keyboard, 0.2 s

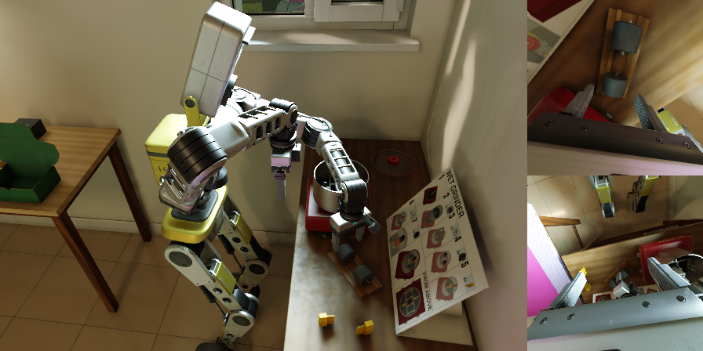R 16 679 772, 0 100 0, 15 0 99, 110. L 202 918 749, 0 100 0, -90 0 -43, 73. Base. Camera 1012, -4 65 76, 100 6 0

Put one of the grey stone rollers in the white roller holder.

L> d1 f14 s1 q1
